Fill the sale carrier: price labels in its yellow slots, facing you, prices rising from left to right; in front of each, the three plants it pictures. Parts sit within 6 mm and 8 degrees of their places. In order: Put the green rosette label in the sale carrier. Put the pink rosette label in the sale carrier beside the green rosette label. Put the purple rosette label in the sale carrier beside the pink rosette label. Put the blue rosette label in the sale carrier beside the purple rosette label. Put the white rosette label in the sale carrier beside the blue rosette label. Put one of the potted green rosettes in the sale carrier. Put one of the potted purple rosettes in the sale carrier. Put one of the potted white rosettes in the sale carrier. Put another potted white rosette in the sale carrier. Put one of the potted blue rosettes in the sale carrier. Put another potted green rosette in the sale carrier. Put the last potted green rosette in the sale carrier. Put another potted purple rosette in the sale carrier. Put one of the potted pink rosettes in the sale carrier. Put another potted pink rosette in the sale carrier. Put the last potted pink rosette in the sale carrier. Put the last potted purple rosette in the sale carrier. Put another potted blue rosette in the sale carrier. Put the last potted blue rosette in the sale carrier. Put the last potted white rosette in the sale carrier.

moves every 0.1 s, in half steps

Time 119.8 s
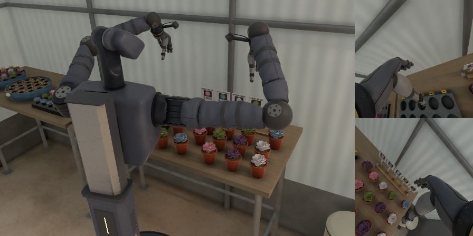C530 R568624547500600500530500595096t515488623i521606624m504606625r487607622l472604602e568624460 L478630645500600500470500404096t515512623i521394624m504394625r487393622l472396602e394603603

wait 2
Li501500500r500511501l500502501
Li502500500m501500500r500542494l502524507
Lm502500500r502564467l506554496
Li502500500r503552448l507561468
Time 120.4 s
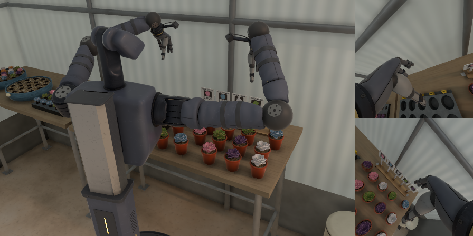C530 R568624547500600500530500595096t515488623i521606624m504606625r487607622l472604602e568624460 L478630645500600500470500404096t515512623i523395624m505394625r488437614l474422609e394603603

Ll504538454
Ll502512463
Ll500500483
Lr500499495l501500494
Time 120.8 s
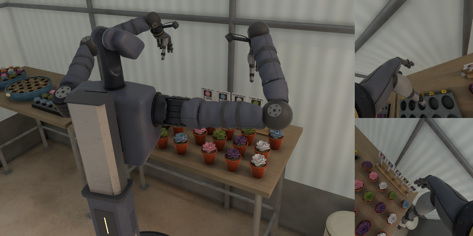C530 R568624547500600500530500595096t515488623i521606624m504606625r487607622l472604602e568624460 L478630644500600500470500404096t515512623i524395624m506394625r490461571l479461562e394603603

B497500495
B490500484
B480501468
R501498489 L503494490 B471501453
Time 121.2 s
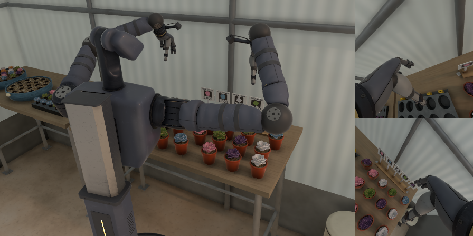C530 R569624538500600499534501594096t515488623i521606624m504606625r487607622l472604602e564624450 L484631639500600499466499406096t515512623i524395624m506394625r490460567l479461559e398603601

B464502443
R498498490 B460502435
R497498496 L499500497 B458503432
B458503434
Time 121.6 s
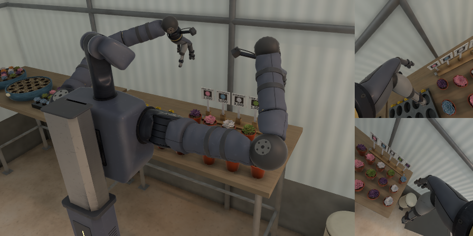C530 R569624492500600500552500585096t515488623i521606624m504606625r487607622l472604602e546623408 L505630609500600500448500415096t515512623i524395624m506394625r490460567l479461559e414603590

B461502440
B467502449
L497500505 B474501459
R501500507 B483501474
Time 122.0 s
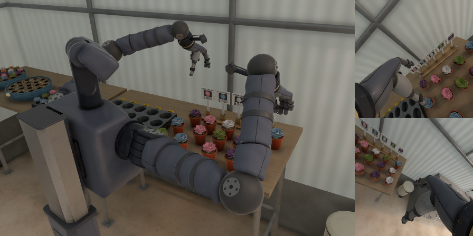C530 R561624455500600500566500576096t515488623i521606624m504606625r487607622l472604602e525623377 L517630581500600500435500424096t515512623i524395624m506394625r490460567l479461559e424603577

R502500510 L500504509 B493500489
L499504511 B505500490
R504502511 B519500478
R505502504 L505504503 B531499460
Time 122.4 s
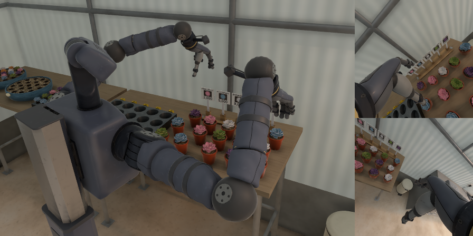C530 R560623451500600500569500573096t515488623i521606624m504606625r487607622l472604602e523624374 L522630579500600500431500427096t515512623i524395624m506394625r490460567l479461559e430603579

L512506499 B541498446
B549498438
R504502497 L505500498 B552497435
B552497433
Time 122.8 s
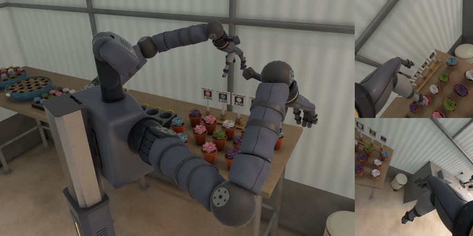C530 R572624439500600500581500559096t515488623i521606624m504606625r487607622l472604602e520624370 L559630571500600500419500441096t515512623i524395624m506394625r490460567l479461559e466603588

R498500499 B548497439
L497498496 B541498450
B530499463
L494496499 B517499478
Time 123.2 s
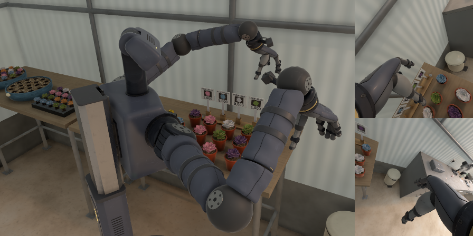C530 R581625427499600500589500545096t515488623i521606624m504606625r487607622l472604602e517623367 L588631559499600500411499455096t515512623i524395624m506394625r490460567l479461559e499603590

R492494503 L490496502
L488494503
hold
hold
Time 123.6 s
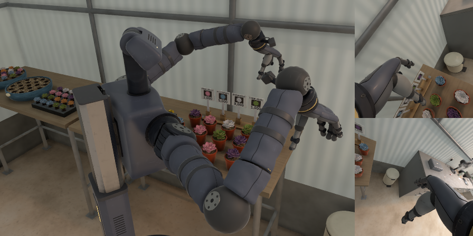C530 R580624426500600500590500544096t515488623i521606624m504606625r487607622l472604602e517624367 L589630558500600500410500456096t515512623i524395624m506394625r490460567l479461559e502603591

R506504501
hold
hold
hold
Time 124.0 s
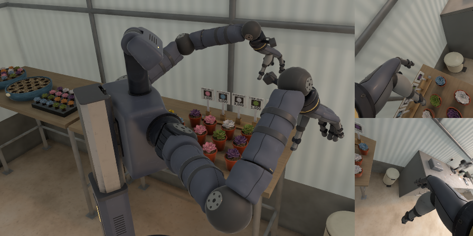C530 R581624426500600500590500544096t515488623i521606624m504606625r487607622l472604602e517624367 L589630558500600500410500456096t515512623i524395624m506394625r490460567l479461559e502603591

hold
L501502498498500499500
L504502493494498499500
L504504487488496497500
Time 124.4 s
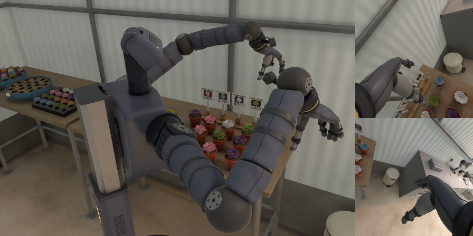C530 R581624426500600500590500544096t515488623i521606624m504606625r487607622l472604602e517624367 L589630558500600498411499455096t515512623i524395624m506394625r490460567l479461559e502603591

L507504481483496494500e498502504
L507506477478494494500e496498505
L510504471472492493500e497502505
L510504465466490492500e499506506
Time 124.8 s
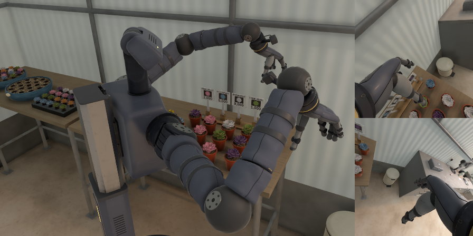C530 R581624426500600500590500544096t515488623i521606624m504606625r487607622l472604602e517623367 L591631551505598481413496452096t515512623i524395624m506394625r490460567l479461559e501604592

L510504461461488494500e499508506
L510502456456486494500e499508506
L512496452449482495500e498508508
L512492448444480497500e496508509
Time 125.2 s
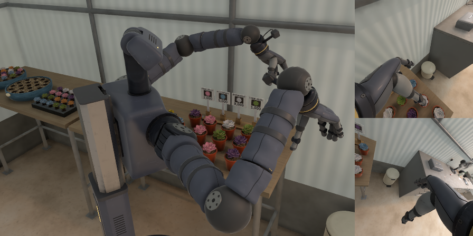C530 R581624426500600500590500544096t515488623i521606624m504606625r487607622l472604602e517624367 L594631540513586451418481446096t515512623i524395624m506394625r490460567l479461559e501605593

L510488447438478499500e497510510
L509482449432476502500e497512512
L509474453428474507500e497512510
L510470456423472511500e495512511
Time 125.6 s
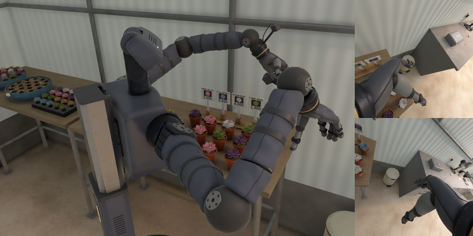C530 R581624426500600500590500544096t515488623i521606624m504606625r487607622l472604602e517624367 L597626527525552418429452448096t515512623i524395624m506394625r490460567l479461559e500608595

L510462461417470515500e497514512
L512456470411468519500e496514513
L514454480405468525500e494514513
L516450490400470531500e497516510
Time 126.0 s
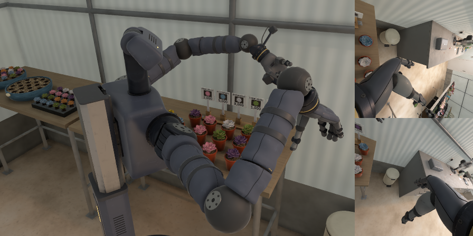C530 R581624426500600500590500544096t515488623i521606624m504606625r487607622l472604602e517624367 L601614520543496410449416479096t515512623i524395624m506394625r490460567l479461559e499610598

L519448503395470538500e497516510
L523448518386470542500e497514510
L527452536380470546500
L531458551374470548500
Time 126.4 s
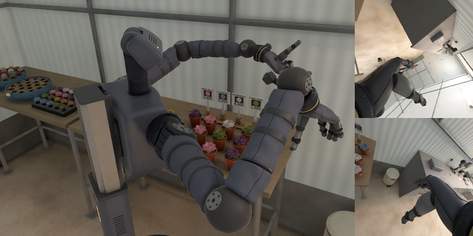C530 R581624426500600500590500544096t515488623i521606624m504606625r487607622l472604602e517624367 L607601525571450450476416548096t515512623i524395624m506394625r490460567l479461559e499614600

L535468561376472549500
L536482567382474545500
L536496569388474543500
L530508566395474542500e504504497
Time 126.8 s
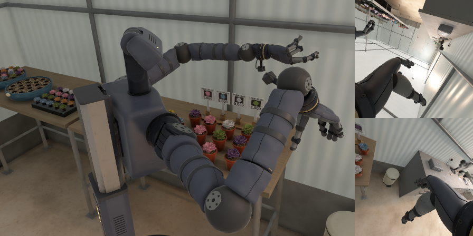C530 R581624426500600500590500544096t515488623i521606624m504606625r487607622l472604602e517624367 L616597542592464512480479596096t515512623i524395624m506394625r490460567l479461559e499616600

L525518563401474538500e504504497
L519528556406474538500e505498494
L512536548410474538500
L506542538414474538500
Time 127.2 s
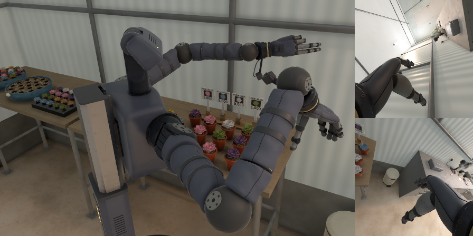C530 R581624426500600500590500544096t515488623i521606624m504606625r487607622l472604602e517624367 L621605556590514541457539582096t515512623i524395624m506394625r490460567l479461559e500616599

L498548530416472539500e507490490
L491554522421470539500e504488491
L485558517423468540500e504492493
L476562517424464541500e504494493
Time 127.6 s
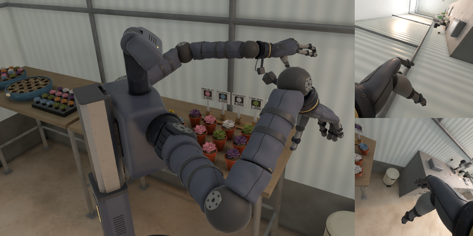C530 R581624426500600500590500544096t515488623i521606624m504606625r487607622l472604602e517623367 L618619561569564534428559536096t515512623i524395624m506394625r490460567l479461559e501614598

L465566521428458543500e503494495
L458566526436452540500e501496498
L455560534449450535500
L453552542463448531500
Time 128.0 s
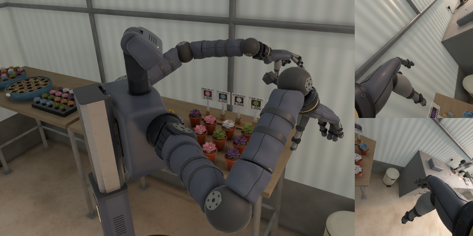C530 R581624426500600500590500544096t515488623i521606624m504606625r487607622l472604602e517623367 L608635566537592514410539480096t515512623i524395624m506394625r490460567l479461559e501614598

L455544547472450526500
L458536549481452522500
L460530550488454516500
L462524546491458513500
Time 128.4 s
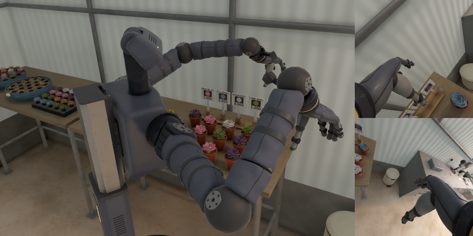C530 R581624426500600500590500544096t515488623i521606624m504606625r487607622l472604602e517623367 L598644577517598507420518443096t515512623i524395624m506394625r490460567l479461559e500615599

L464520542495462511500
L465516539496466507500
L470512534498470508500
L475508528499474506500
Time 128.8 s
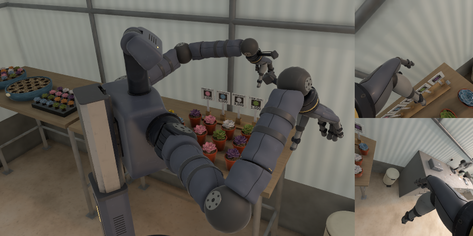C530 R581624426500600500590500544096t515488623i521606624m504606625r487607622l472604602e517624367 L590648585509599507438511423096t515512623i524395624m506394625r490460567l479461559e499616600

L481506520500480504500e499508502
L484504514501486503500e501510503
L490502511501490503500
L495500506
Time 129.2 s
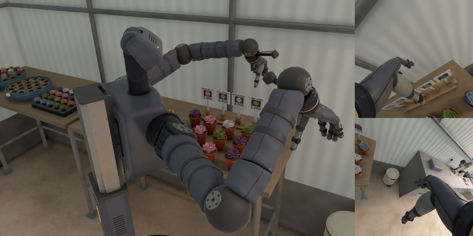C530 R581624426500600500590500544096t515488623i521606624m504606625r487607622l472604602e517623367 L587648589505600508447510416096t515512623i524395624m506394625r490460567l479461559e499617600

hold
hold
L500500500t500498501i500504501m500502500
L499500502t500490501i500514501m500511500
L499500506t500489501i500514501m500512500
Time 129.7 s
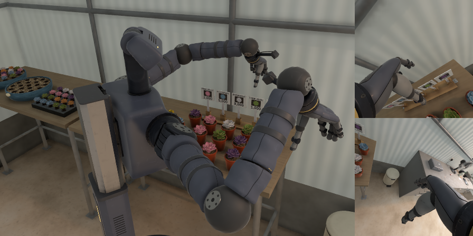C530 R581624426500600500590500544096t515488623i521606624m504606625r487607622l472604602e517623367 L586649589505600508448509415095t515509624i524400626m506397625r490460567l479461559e499617600

L499500506t500487501i500511500m500512500
L498502508t500488500i500510500m500512500
L497502512t500488500i500511500m500512500
L496506513t500488500i500511500m500512500
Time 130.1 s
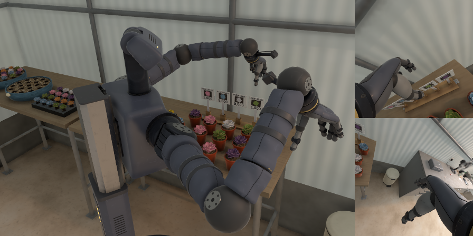C530 R581624426500600500590500544096t515488623i521606624m504606625r487607622l472604602e517623367 L586649591505600508447509415063t515493625i524416626m506414625r490460567l479461559e498618601

L497510512t500489500i500511500m500512500
L497516510t500490500i500512500m500512500
L497520510t500491500i500513500m500512500
L498522508t500490500m500512500
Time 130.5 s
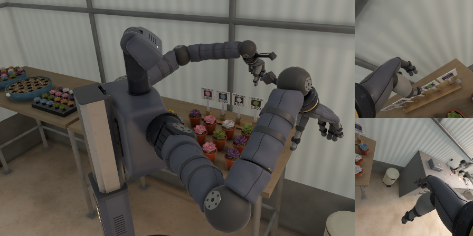C530 R581624426500600500590500544096t515488623i521606624m504606625r487607622l472604602e517623367 L585652594505600508447509415036t515481625i524431626m506429625r490460567l479461559e497620603

L498524508t500490500i500507500m501505500
L499526506t500491500m501505500
L498528504t500494499i499506499m500504499r500500499
L499528502t500498500i500501500m500503500
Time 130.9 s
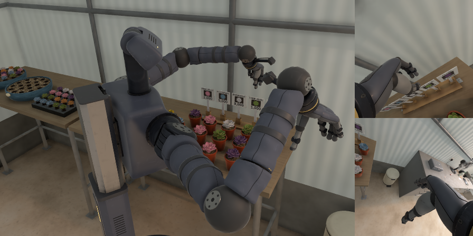C530 R581624426500600500590500544096t515488623i521606624m504606625r487607622l472604602e517623367 L585658595505600508447509415017t515470625i524438626m507437625r490460566l479461559e496623604

L499526502t500494498i499503499m500503499
L499524502t499500500i500498500m500500501
L499522502m500499500
L499518502t500502501m500499500e496502503
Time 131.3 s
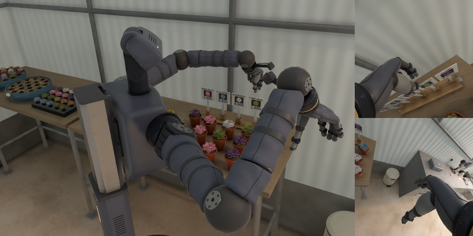C530 R581624426500600500590500544096t515488623i521606624m504606625r487607622l472604602e517623367 L585664595505600508447509415015t515468624i523439625m506438625r490460566l479461559e496626605

L500516500
L500514500
L500512500
L499510502
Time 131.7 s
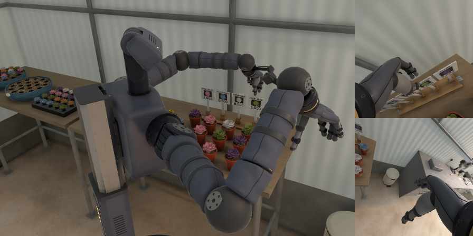C530 R581624426500600500590500544096t515488623i521606624m504606625r487607622l472604602e517624367 L585667595505600508447509415016t515469624i523438625m506438625r490460566l479461559e496626605

L500508500
L500504500
L500502500
hold
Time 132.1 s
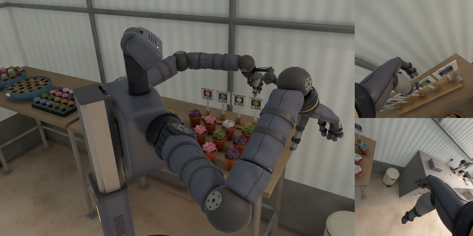C530 R581624426500600500590500544096t515488623i521606624m504606625r487607622l472604602e517624367 L585668595505600508447509415016t515469624i523438625m506438625r490460566l479461559e496627605

hold
hold
L498512499
L498526499
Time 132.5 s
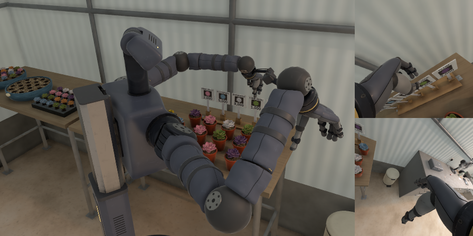C530 R581624426500600500590500544096t515488623i521606624m504606625r487607622l472604602e517624367 L585670595505600508447509415016t515469624i523438625m506438625r490460566l479461559e496628606

L500544500
L500554500t500495500i500504500m500504500
L500548500i500505500
L500532500t500495500i500505500m500505500
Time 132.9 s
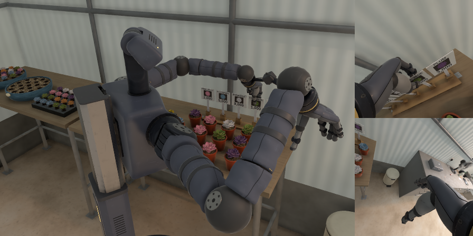C530 R581624426500600500590500544096t515488623i521606624m504606625r487607622l472604602e517624367 L585680595505600508447509415008t515465625i523442625m506441625r490460566l479461559e496633606

Lt500495500i500505500m500505500
Lt500495500i500505500m500505500
L500500500t500495500i500505500m500505500
L500500500t500498500m500503500
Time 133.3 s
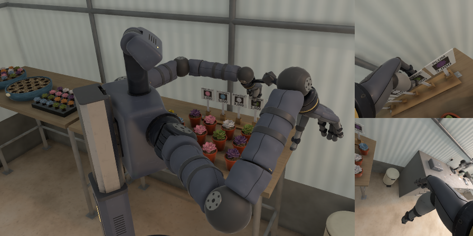C530 R581624426500600500590500544096t515488623i521606624m504606625r487607622l472604602e517624367 L585681595505600508447510415000t515461625i524446626m507446626r490460566l479461559e496634606

Lt501493497i499503498m500502498
Lt501487495i499505497m499504497r500500497l500500498
L500498500t502483493i498506497m499506496
L500484500t502485494r500500497l501500497e497486501
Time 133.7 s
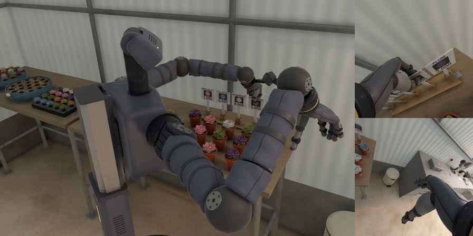C530 R581624426500600500590500544096t515488623i521606624m504606625r487607622l472604602e517624367 L585681595505600508447509415000t515459624i523446625m506446625r490460563l479461558e496634606

L500466500i498507497r500500497l501499497e497476501
L497442501i499508497r500500497
L493424505t501486495r500500497l500500498
L471422524r500500497l500500498
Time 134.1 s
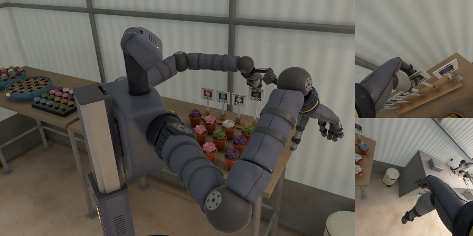C530 R581624426500600500590500544096t515488623i521606624m504606625r487607622l472604602e517624367 L584667596505600508447509416000t515459624i524446625m506446625r490460560l479461554e495628606

L444434542
L424454554r500499498l500499498e426478551
L415474561e416490553
L409490563e408502551
